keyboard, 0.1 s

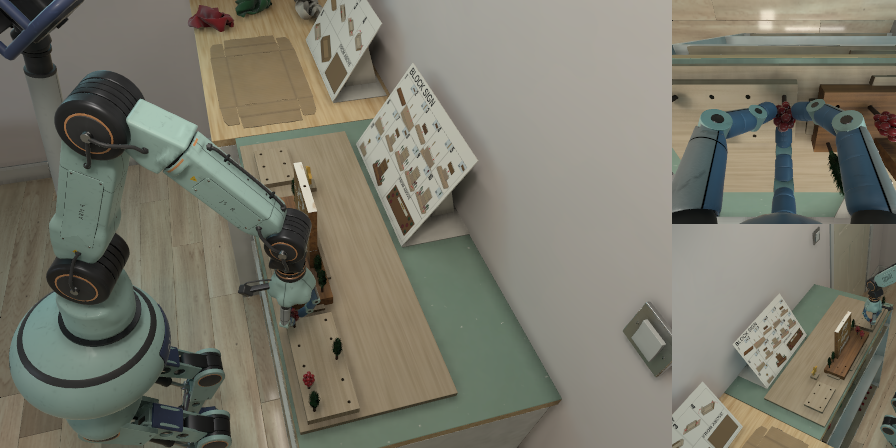R -69 945 593, 0 100 0, 27 0 96, 17, tips 0 -17 145, 14 9 145, -14 7 145. Base. Camera 1033, 2 74 67, 100 -2 0

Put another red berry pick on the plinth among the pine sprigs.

> r9 x15 middle -1 1 1
